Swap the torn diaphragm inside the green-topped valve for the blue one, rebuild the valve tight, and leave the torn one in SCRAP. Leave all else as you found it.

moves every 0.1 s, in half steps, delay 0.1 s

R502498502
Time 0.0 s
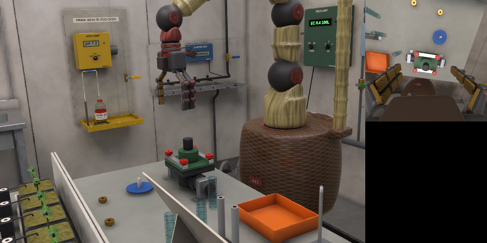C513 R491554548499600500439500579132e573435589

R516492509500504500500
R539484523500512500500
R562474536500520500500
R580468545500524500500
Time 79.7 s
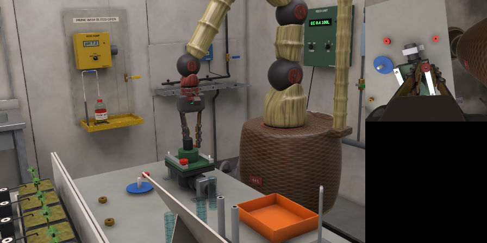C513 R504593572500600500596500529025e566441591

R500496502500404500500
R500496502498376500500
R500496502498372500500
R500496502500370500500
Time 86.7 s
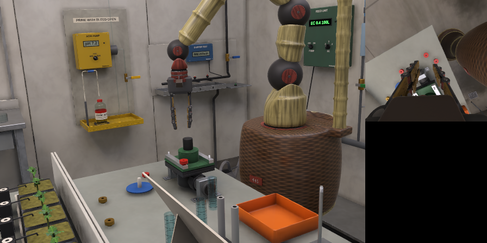C513 R495578602499600500600501499040e570438601

R505470373500538498500
R502486359500538500500
R503496354500536500500
R503498354498536500500
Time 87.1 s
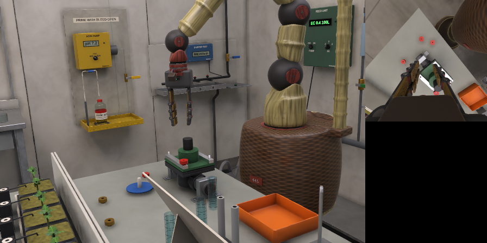C513 R495572577499600501596501474040e574436596

R505498354496536499500
R506498356496534499500
R503502373498532500500
R503510395498528500500
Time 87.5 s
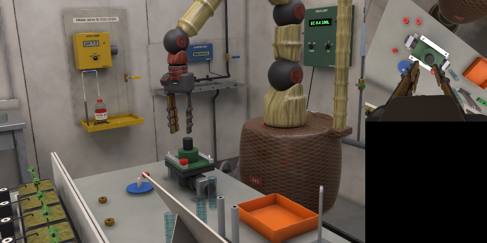C513 R495572548500600501588501452040e569438587

R503536432496526501500
R503564465496526501500
R502582489498522498500
R500578498498518500500
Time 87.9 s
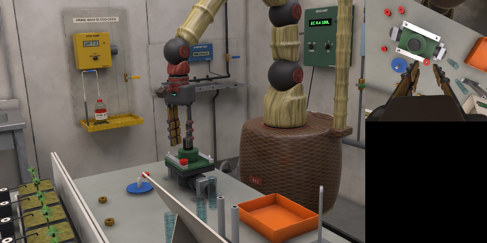C513 R496581535500600501577501436040e563442579

R500560502498510500500
R502540502498504500475
R503520504
hold
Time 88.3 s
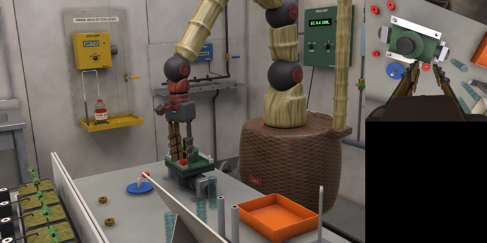C513 R496593535501600500573500432040e556447575

hold
hold
hold
hold
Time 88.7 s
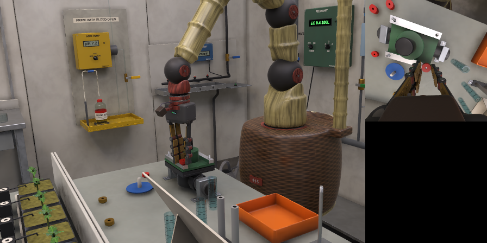C513 R496593535500600500573500432026e555447574

hold
hold
hold
hold
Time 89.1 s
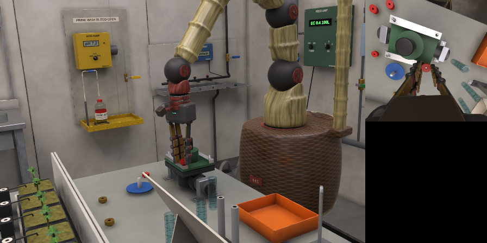C513 R496593535500600500573500432025e555447574

hold
R500498502498452500500
R500496500498402500500
R500496500498374500500
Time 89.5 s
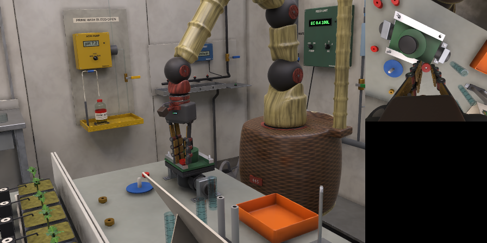C513 R496593535500600500586500448025e555447574

R500496500498372500500
R498496500498372498500
R498496500498372498500
R498496500498370498500
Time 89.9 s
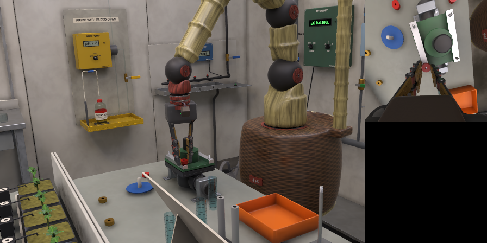C513 R496593535500600500594500534025e555447574

R498496500498370498500
R498496500498372498500
R498496500498372500500
R500496500498372500500
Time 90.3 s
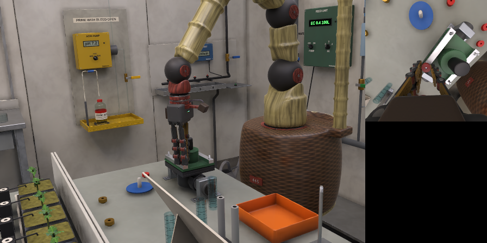C513 R496593535500600500543500590025e555447574

R500496500498372500500
R500496500498372500500
R500496500498370498500
R500496500498370498500
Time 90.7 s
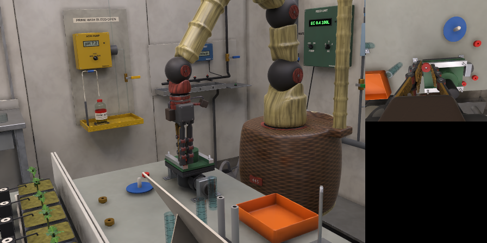C513 R496593535500600500447500585025e556447574

R500496500498372498500
R500496500498372500500
R500496500498372498500
R500496500498370498500
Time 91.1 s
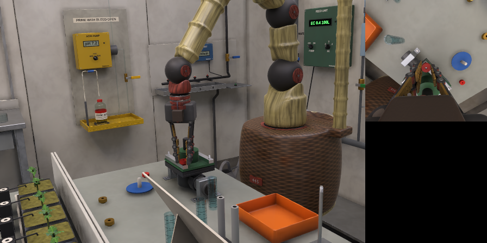C513 R496593535500600501401500512025e556447574

R500496500498370498500
R500496500498372498500
R500496500498372498500
R500496500498372498500
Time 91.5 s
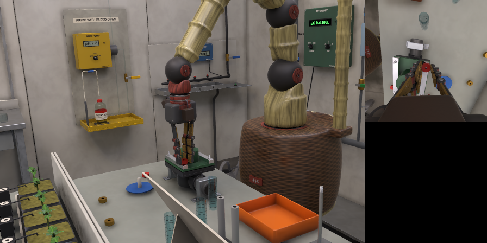C513 R496593535500600500421500439025e556447574

R500496500500372498500
R500496500500372498500
R500496500498378500500
R500496500498420500500
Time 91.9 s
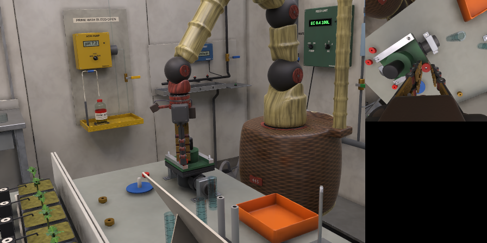C513 R496593535500600501509500400025e555447574

hold
R500496502498494500500
hold
hold
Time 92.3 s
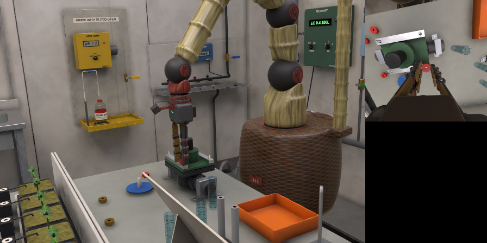C513 R496593535500600500533500406025e556447574

hold
R500496502500502500510
R500496502500502500509
hold
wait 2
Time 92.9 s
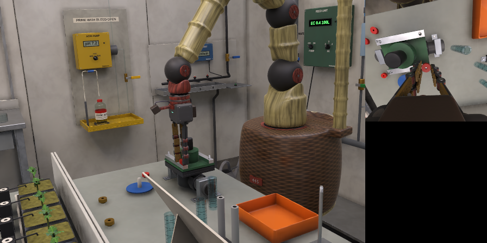C513 R496593535500600500533500406025e556447574

hold
hold
hold
R502498502500526500500
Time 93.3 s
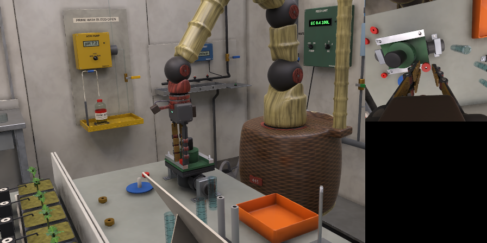C513 R495593535500600500533500405034e556447574

R500498502500574500500
R500498502500612500500
R500496502500628500500
R500496502500630502500
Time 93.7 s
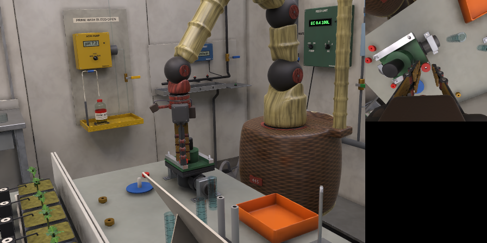C513 R495593535500600500490500400034e555447574

R500496502500630502500
R500498502500628500500
R500498502500628500500
R501498504502630500500
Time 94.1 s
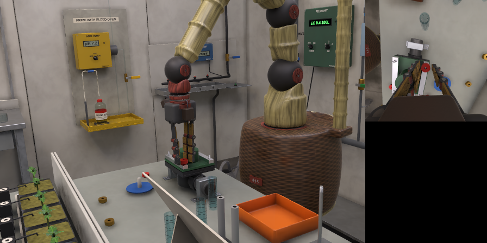C513 R495593535500600500416500445034e556447575

R501498504502630500500
R500496502500630500500
R500496502500628502500
R503496504500628502500
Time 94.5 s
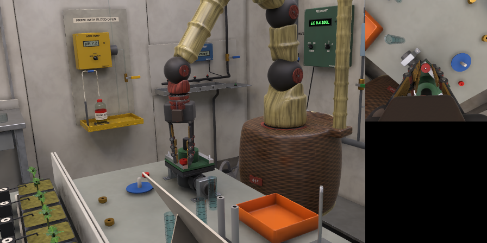C513 R495593535500600500405500532034e555447574

R503498504500630500500
R502498502500630500500
R500498502500630500500
R500496502500628500500
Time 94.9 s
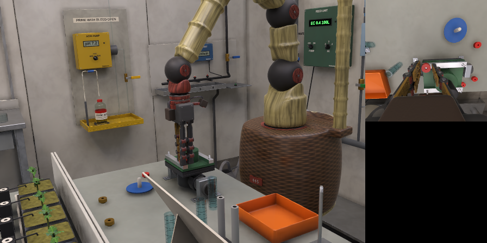C513 R496593535500600500466500594034e556447575

R500496502500630500500
R502496502500630500500
R502498502502630500500
R502498502500602500487
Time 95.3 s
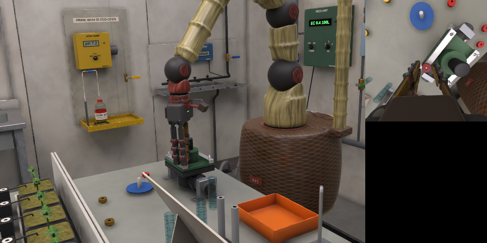C513 R496593535500600500552500585034e556447575

R500498502500554500500
hold
hold
hold
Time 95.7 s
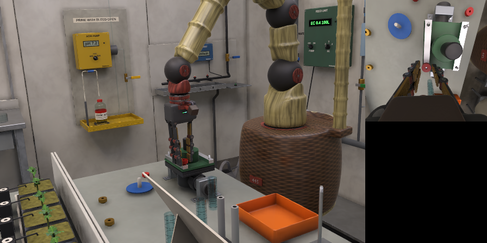C513 R496593535500600500585500553034e556447575

hold
hold
hold
R500496500500500502493
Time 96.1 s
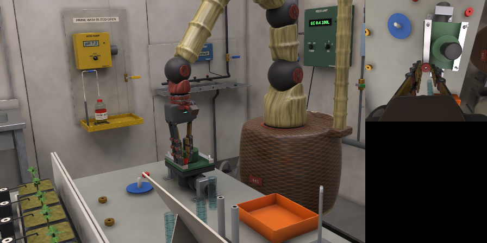C513 R496593535501600500585500553025e555447574

R500496500500500502504
R498496500498474500500
R498496500498426500500
R498496500498388500500
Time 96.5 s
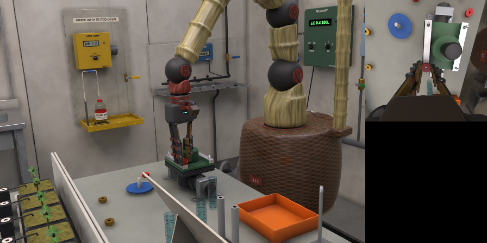C513 R496593535500600500582500558025e556447574

R498496500498372500500
R498496500498368500500
R498496500498368500500
R498496500498368500500
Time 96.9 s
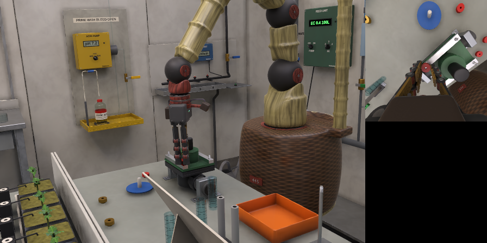C513 R496593535500600500514500599025e556447574

R498496498498370498500
R498496498498370498500
R498496498498368498500
R498496498498368500500
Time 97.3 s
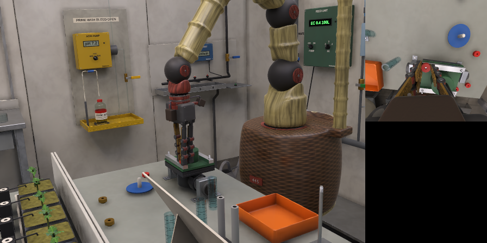C513 R496593536500600501431500573025e555447574

R500496498498368500500
R500496498498370498500
R500496498498370498500
R500496498498368498500
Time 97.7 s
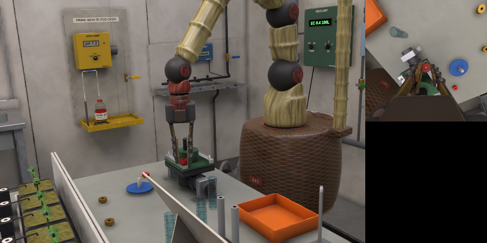C513 R496593535500600501400500491025e556447574

R500494498498368498500
R502494498498368498500
R502494498498370498500
R502494500498370500500
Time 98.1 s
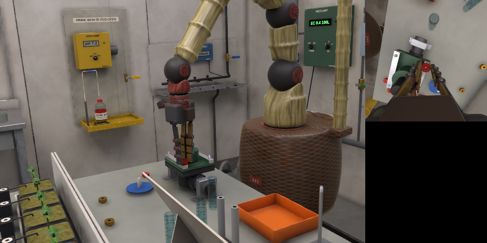C513 R495593535500600501445501417025e555447574

R502494500498370500500
R502494500498396500510
R502494500498444500509
R500494500498482500500
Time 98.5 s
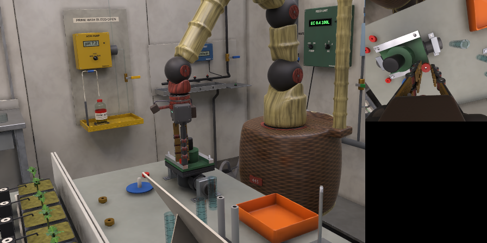C513 R496593535500600501525501403025e556447574

hold
hold
hold
hold
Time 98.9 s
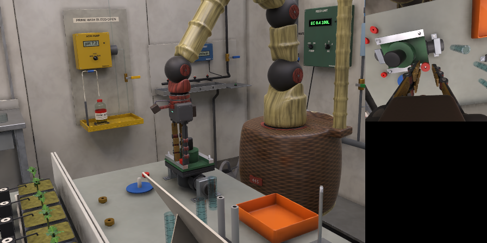C513 R495592535500600500533500406034e556447574

hold
hold
hold
R501498504
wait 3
R500498502500550500500
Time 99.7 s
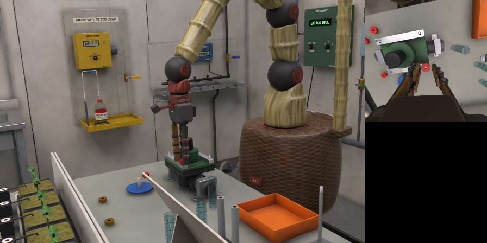C513 R496593535500600500533500405034e556447575

R500498502500600500500
R501498504500626500500
R501496504500628500500
R501496504500630500500
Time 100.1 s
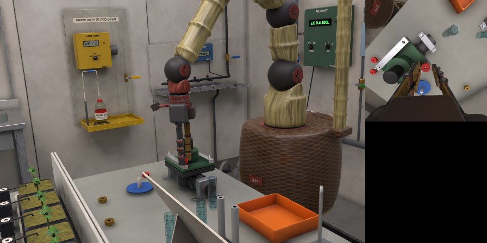C513 R495593535500600500469500405034e556447575

R500496502500630500500
R500498502502630500500
R500498502502628500500
R501498504502628502500
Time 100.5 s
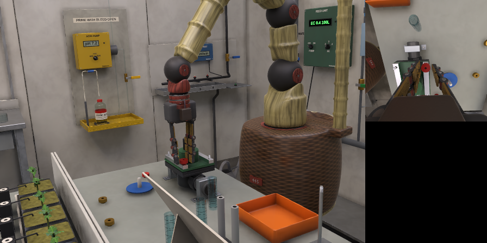C513 R495593535500600500406500466034e556447575

R501498504500630502500
R501496504500630500500
R501496504500630500500
R500498502500630500500
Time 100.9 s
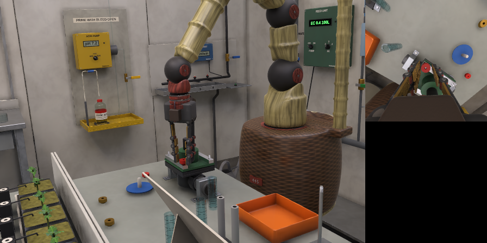C513 R495593535500600500414500552034e556447575

R502498502500628500500
R502498502500628500500
R503496504502630500500
R501498504502630500500
